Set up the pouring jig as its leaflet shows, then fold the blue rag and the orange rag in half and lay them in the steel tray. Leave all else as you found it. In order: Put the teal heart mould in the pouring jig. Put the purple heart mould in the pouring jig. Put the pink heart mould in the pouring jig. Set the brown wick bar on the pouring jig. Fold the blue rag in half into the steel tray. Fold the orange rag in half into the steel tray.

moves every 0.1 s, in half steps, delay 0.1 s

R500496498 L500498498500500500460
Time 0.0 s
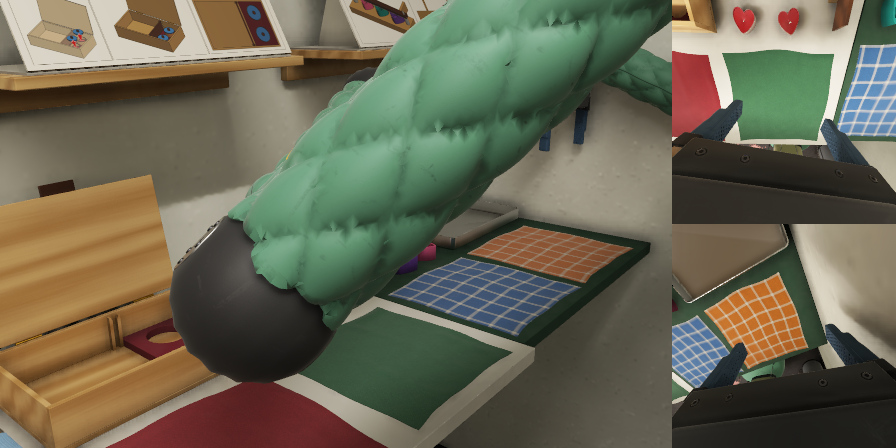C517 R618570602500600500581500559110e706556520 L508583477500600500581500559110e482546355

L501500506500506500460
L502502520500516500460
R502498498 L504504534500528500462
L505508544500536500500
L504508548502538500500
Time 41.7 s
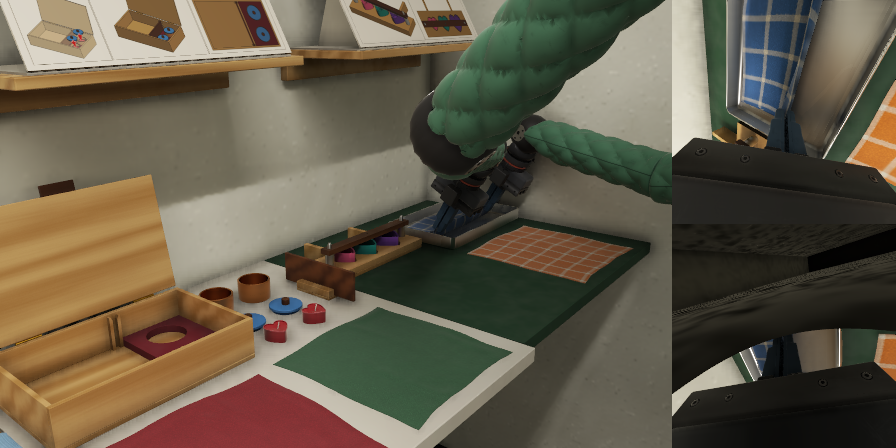C517 R588615636465588531566547441002e669569506 L553615597465588532566547441002e536537461

R516506484 L516508482498500496500
hold
hold
hold
hold
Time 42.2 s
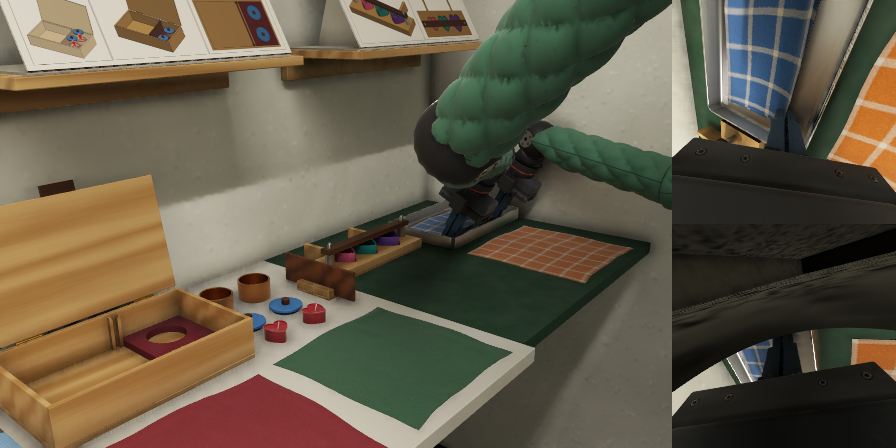C517 R591618634466589530567546441002e670570505 L556617595466589530567545441002e536539460

hold
L499494494
R502494496 L497494494
hold
hold
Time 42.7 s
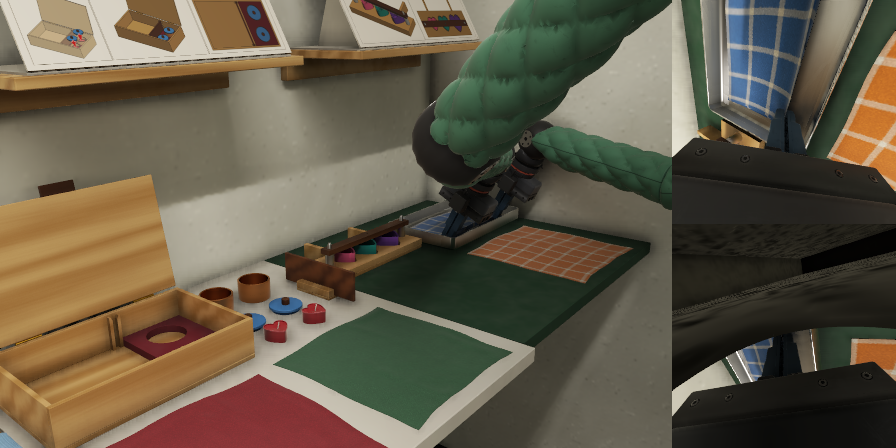C517 R591617634466589530567546441002e671570505 L556617595466589530567545441002e536539460

hold
R500496498500500500512 L500496496500500500512
R500492496 L502492496
R505472491 L505472491
R513452486 L510452485e491488507
R520440480500500498500 L518440478
R527442471498500496500 L527444471498500498500
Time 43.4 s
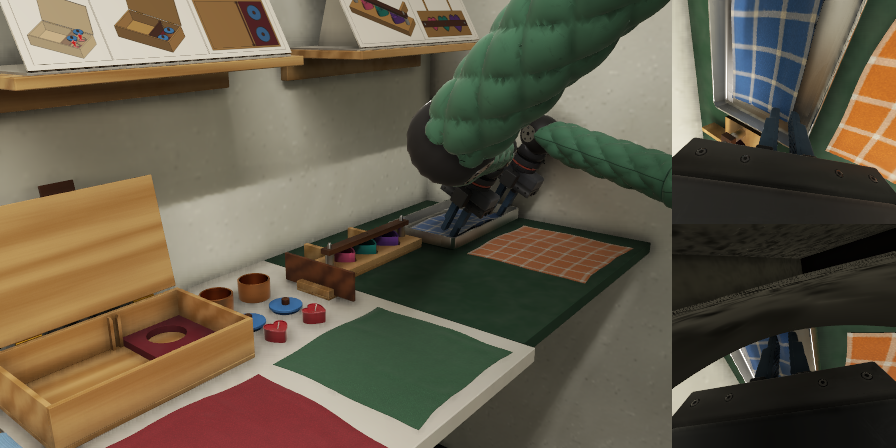C517 R593611632466589530567546441014e673571504 L557611593466589530567545441014e531538458

R543462453493502493500 L543464453493500493500
R557486435489502489500 L557486435488500487500
R565498422486500485500e546512477 L566498424486502485500
R569500417486500484500e550512476 L569500421486502485500
R569500419486500484500e547510474 L567500420486500485500
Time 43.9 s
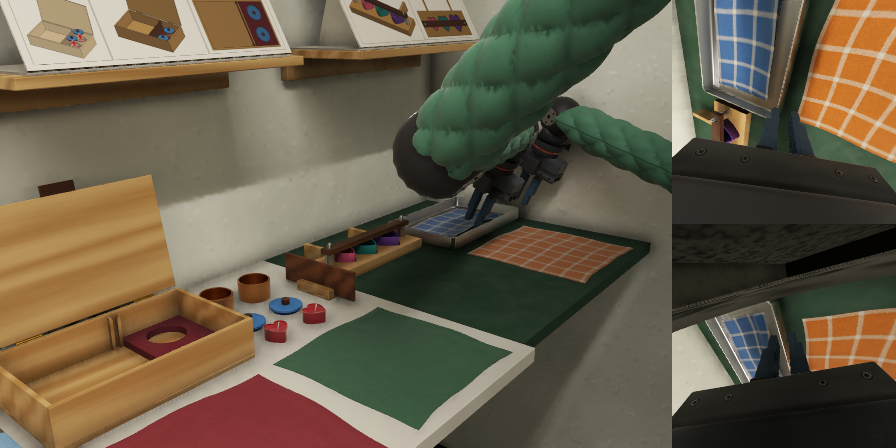C517 R604605620473593524569536438014e683574498 L569605580473593525569536438014e529542453

R567500420486500485518e543508475 L567500422486500484518
R565502422486500485500 L566502424486500484500
R558506429486500485500 L560506429486502485500e514524482
R544512447489502489500 L546512446489502489500e513516490
R528518466493502493500 L526518467493500495500
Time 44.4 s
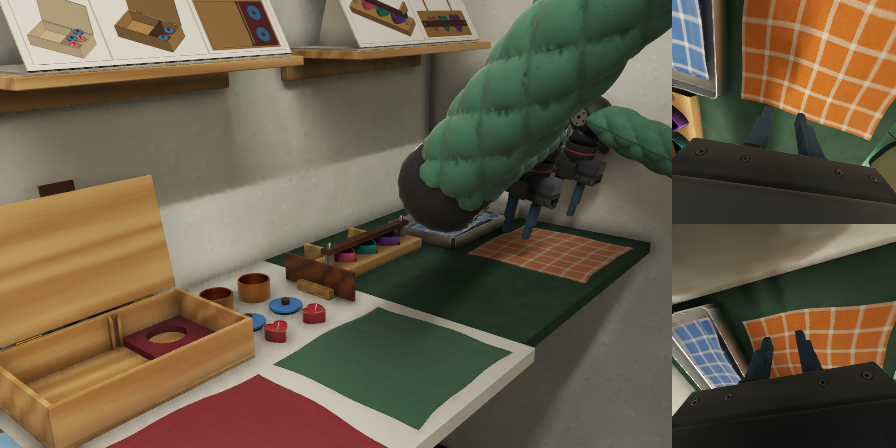C517 R623607598487598512573518434032e698578487 L587606560487598513572518433032e530551444

R512518484496500496500 L510518485
R503510494 L503510494498500498500
hold
hold
hold
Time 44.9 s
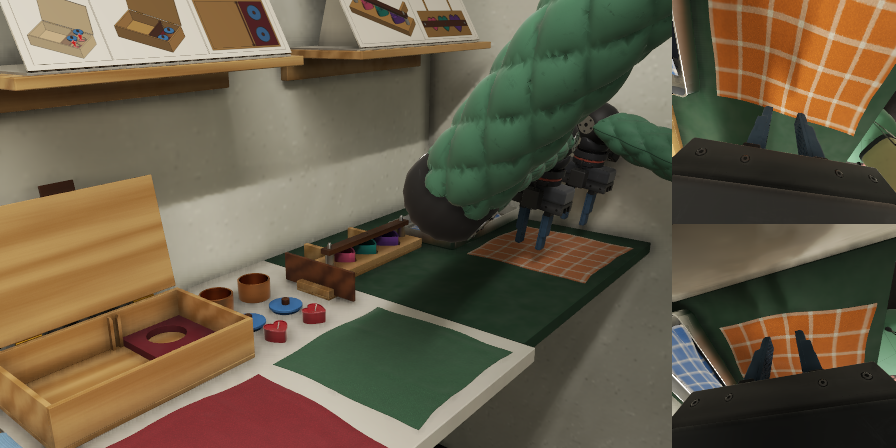C517 R625610596489599510573515433032e699578485 L590610557489599510573515433032e531552443

R502514496495500493500 L500516496495500493500
R503532494488500485500 L502534496488500485500
R502540496486500484500 L502544496486500484500
R502536496488500487500 L502536498488500487500
R500526496493500493500 L502526496
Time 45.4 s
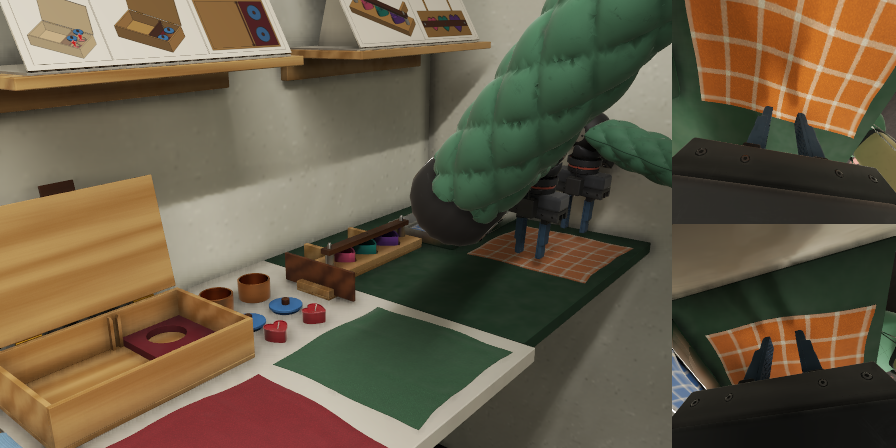C517 R626616595497600503574505432032e697578488 L590616557497600503574504432032e533554443

R500516496498500496489 L502514496500500498489
R502504496 L500504496
R502500496500500500490 L500500496500498500490
R500500498500500500490 L498500498500498500490
R500500498500500500490 L498500498500500500490
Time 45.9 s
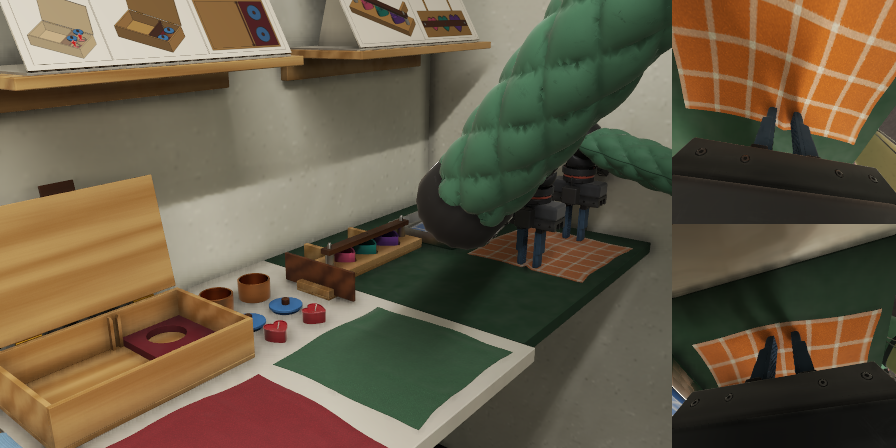C517 R626620595500600500574500432022e695577490 L591620557500600501574500433022e535555443

R500500498500500500490 L498500498500500500490
L498500498500500500494
L498500498500500500494
R500500498500500500494
R500500498500500500494
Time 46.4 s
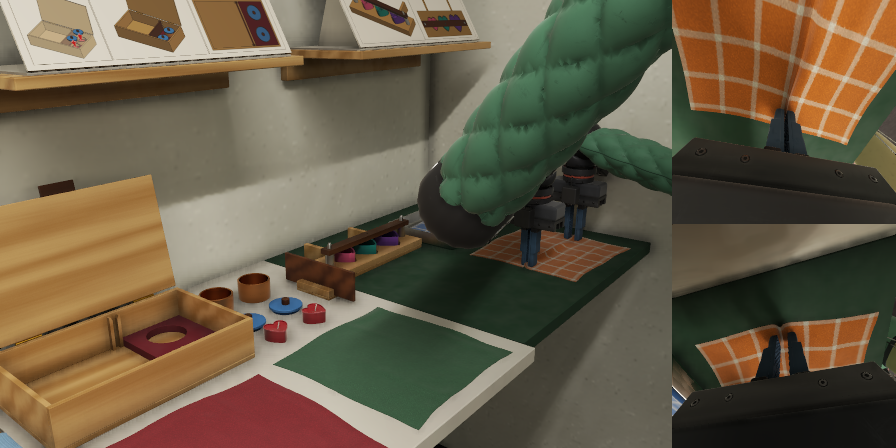C517 R626620595500600500574500432012e695577490 L590620557500600500574500433003e535554443

R500500498500500500494
hold
hold
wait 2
R502472498507500507500 L498472498507500507500
R502444498514500515500 L498444496514500515500
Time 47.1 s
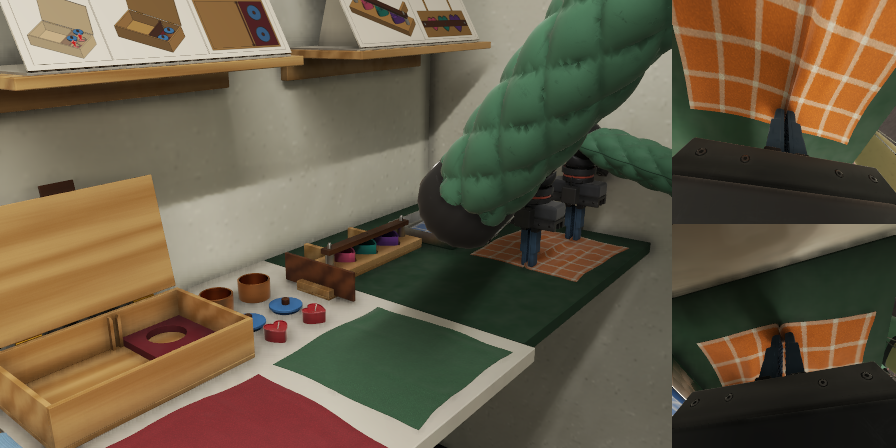C517 R626618595498600501574502433003e696577489 L590619557498600502574502433003e535554443

R502422498518500518495 L500420496518500518500
R500408498520500520500e521502488 L501410494518500520500
R500398496521500522500e519500490 L499400494519500522500
R498392500521500524500 L498394498521500524500
R491392509521500524500 L489390509521500524500
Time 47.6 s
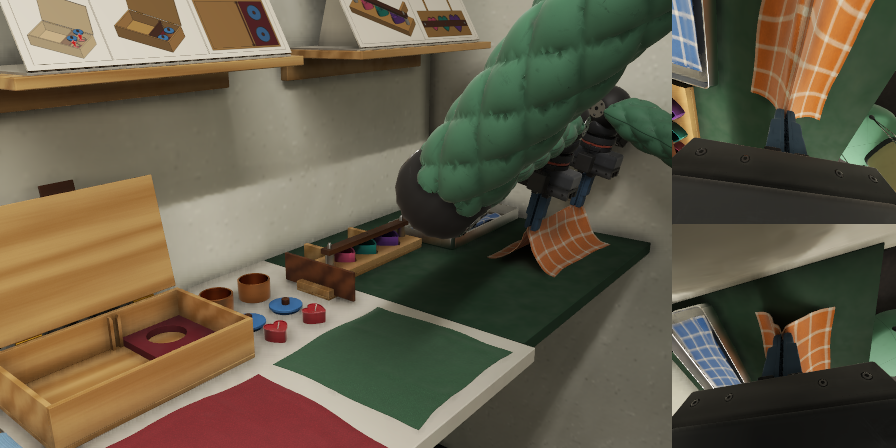C517 R626595595480596518571527435002e702579483 L590595556480596519571528435003e527549444

R478396523521500524500 L478398521521500524500
R457418547518500520500 L457420543516500520500e476450539
R439448565516500514500 L441450561512500515500e482452538
R430476577511500509500 L428476575509498509500e490458535
R428490577507500505500 L428492577507498505500
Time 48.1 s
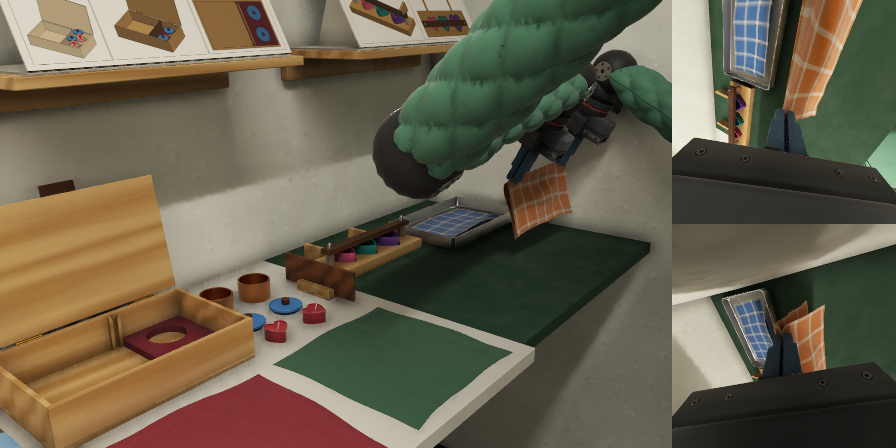C517 R614578609466589531566546440002e693577491 L579578569466588532566547441003e521539452

R428496577505500505500 L428496575505500505500
R430496575507500505500 L430498573505500505500
R428498575507500505500 L428498575
R428500575506500503500 L428502573504500504500
R431506568 L429506567504500504500e516466536
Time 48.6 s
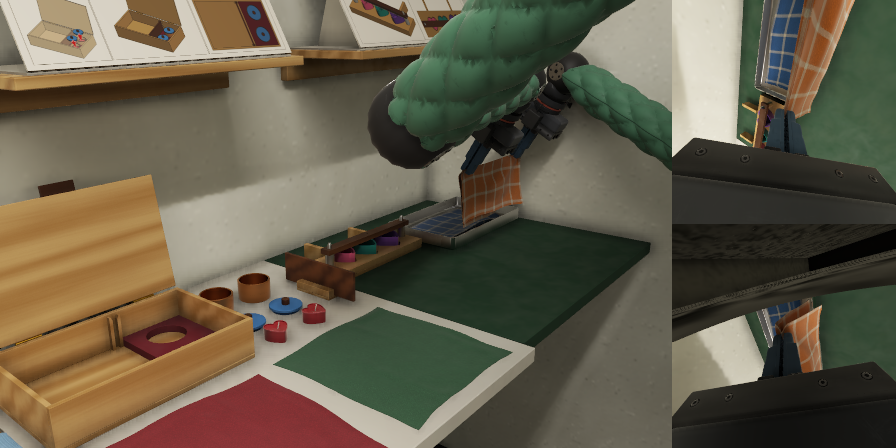C517 R595579629462586534564551442002e676570505 L560579590462586534564551443003e521531459

R435510562502500502500 L435512560e520468536
R436514558502500502500 L436514558e524470535
R438516556 L436516554
R436518554 L434518552
R440516551 L438518552
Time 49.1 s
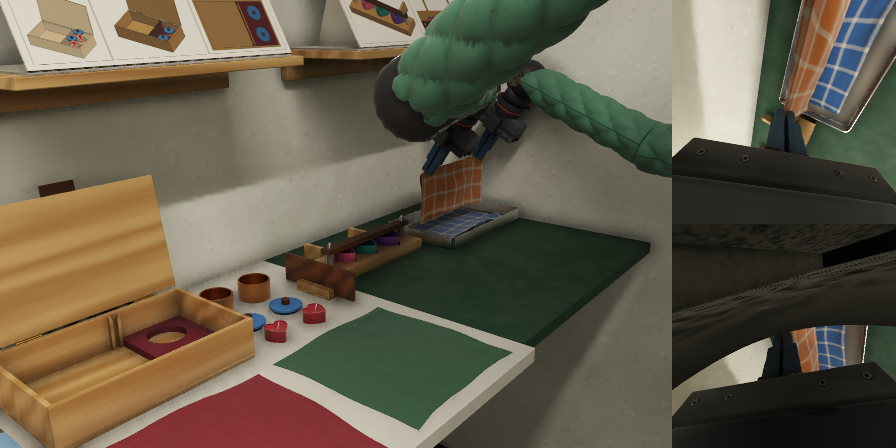C517 R578584645461585534563552443002e661561517 L543583606461585535564552443003e525524466

R449514544 L447516542
R464510532 L461512531
R480502514 L479504512
R492496503
hold
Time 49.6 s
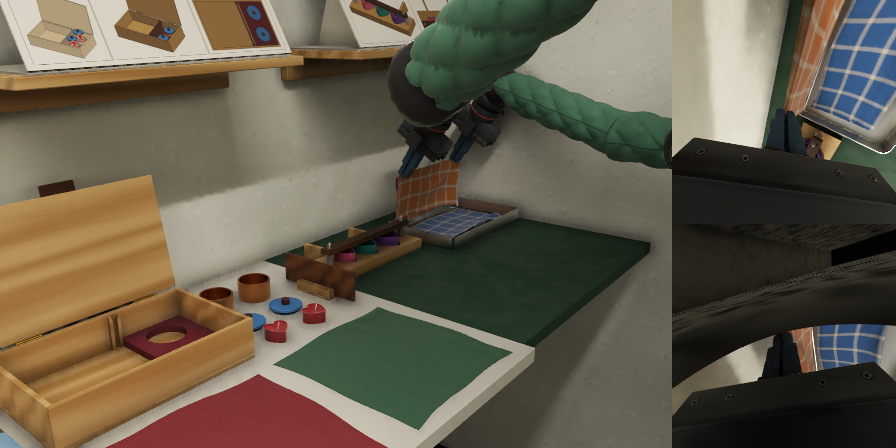C517 R569586653461585535563552443002e652555523 L534586614461585535564552443003e529520470

hold
hold
L500498498
hold
hold
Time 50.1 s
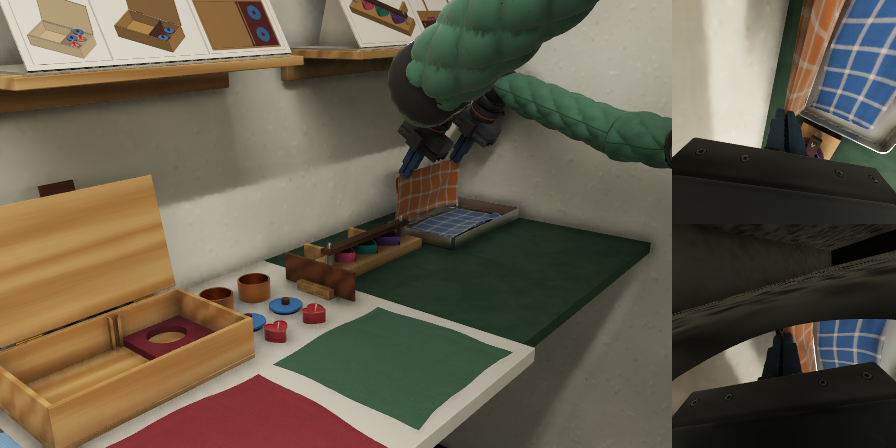C517 R569587653461585535563552443002e652555523 L534587614461585535564552443003e529520471

hold
R507518489 L507518489
R516540482e506502501 L516540482
R529554472500500498500 L527554471498500498500
R536548468500500498500 L534550464
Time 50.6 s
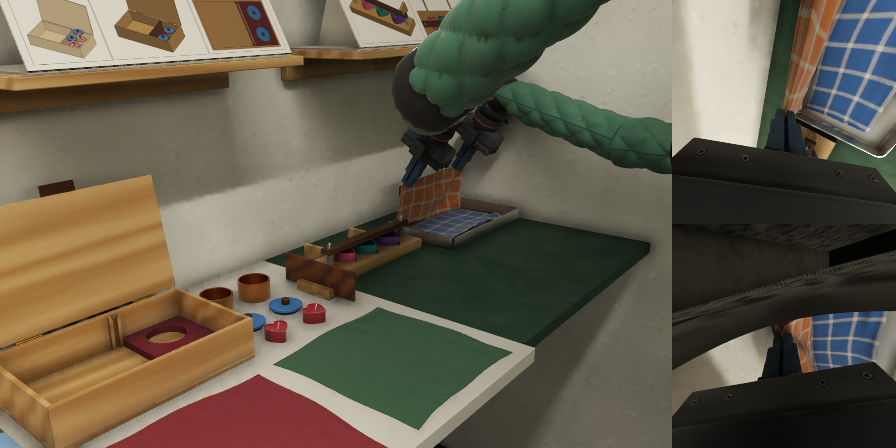C517 R572594650461585535564552443002e656558520 L537594611462586535564552443003e531524469

R540550463498500498500 L540548461498500498500
R542548461498500496500 L542548459498500498500
R540546463 L538548461498500498500
R540550461498500496500 L540550459498500496500e528522495
R538544463 L538544461498500496500e524518497
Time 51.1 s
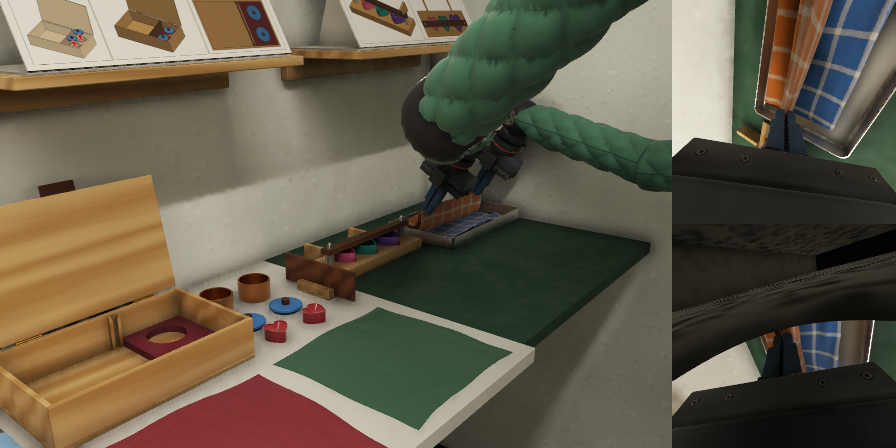C517 R583608641463587533565549442002e665566511 L548608602463587533565549442003e533533463

R538538463498500496500 L536538464498500496500
R534530466498500496500 L532530466496500496500
R531520470496500496500 L529520470496500496500
R516508482 L516508480
R505500493500500498500 L507502489
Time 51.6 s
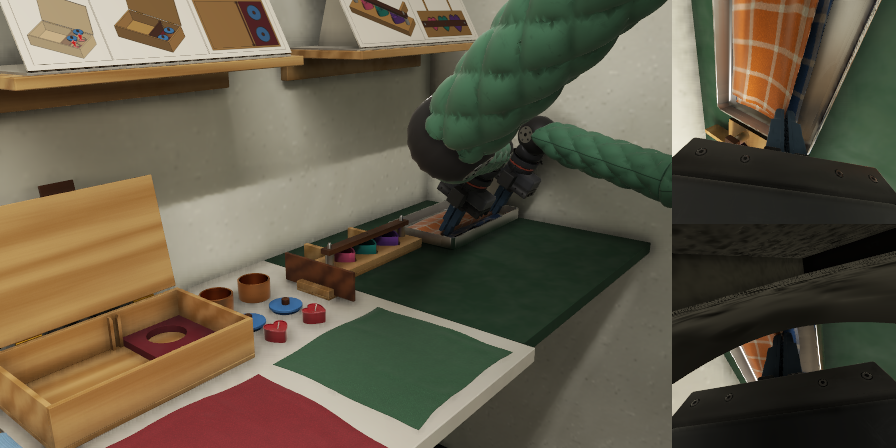C517 R591615633465589530566546441002e671570505 L556615594466589531566546440003e534538460

R500496498
hold
hold
hold
R502496498500500500512 L500496496500498500511
R502492498 L500492496
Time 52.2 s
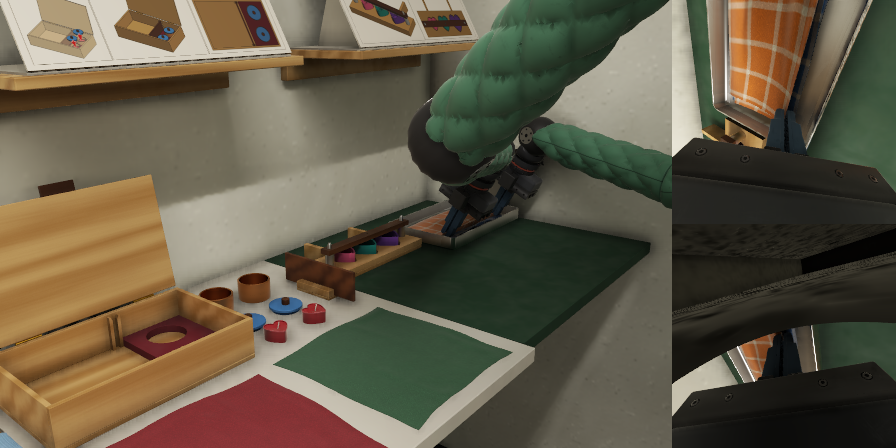C517 R591615634466589530567546441002e671570505 L556615594466589531566546440003e534538460

R505472493 L505472491
R512450484 L512450484
R523438471 L523438473
R532436460 L532436462
R540442447e538512481 L542442447
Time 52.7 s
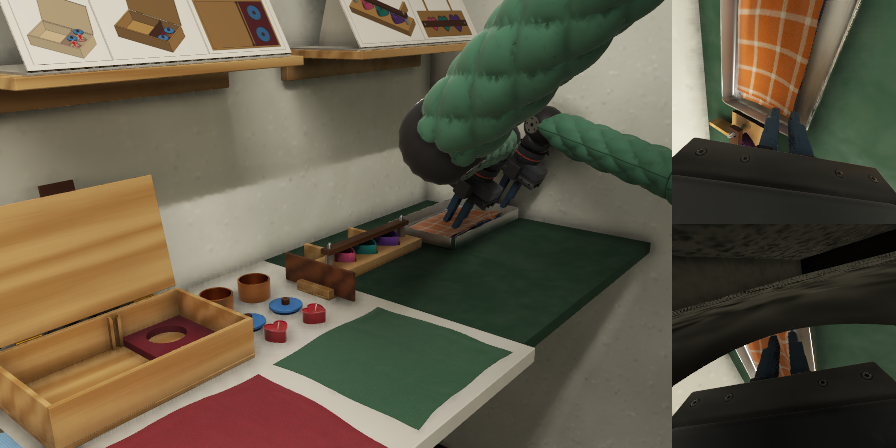C517 R595606630466589530567546441014e676572502 L559606591466589530566546441014e529538457

R549446434500500500540e547516470 L548446432500500500540e478508480
R547454420500500500540e547520456 L549454418500500500540
R538462413500500500540e541520451 L540464413500500500540
R533468407500500500540 L533470407500500498540
R530474412500500500537 L530474412498500498526
